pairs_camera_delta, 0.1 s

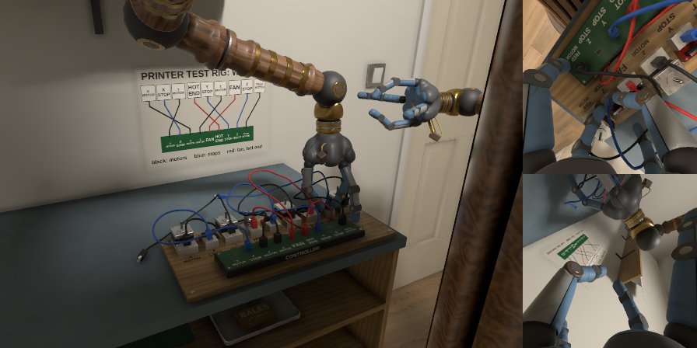R 318 -193 1029, -99 5 -14, 1 -93 -37, 24, tips 0 -22 179, 144 0 159, 0 22 179, -146 0 157. L 168 72 945, 4 96 28, -88 16 -44, 22, tips 0 20 178, 102 0 179, 1 -22 180, -85 0 179. Base. Camera 451, 1 -93 -37

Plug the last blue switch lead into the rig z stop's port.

R: position x=+0 y=+0 z=+0 grip=+1 thumb thumb_x=+0 thumb_y=+0 thumb_z=+0 index index_x=+2 index_y=+0 index_z=-2 middle middle_x=+0 middle_y=+1 middle_z=+0 ring ring_x=+0 ring_y=+0 ring_z=+0 | L: position x=+1 y=-13 z=-5 rotation rx=+0.0 ry=+0.0 rz=-0.1 grip=+7 thumb thumb_x=+0 thumb_y=+0 thumb_z=+0 index index_x=+1 index_y=+0 index_z=+1 middle middle_x=+0 middle_y=-8 middle_z=+0 ring ring_x=+0 ring_y=+0 ring_z=+0 | base forward=+0 left=+0 turn_left=+0.0
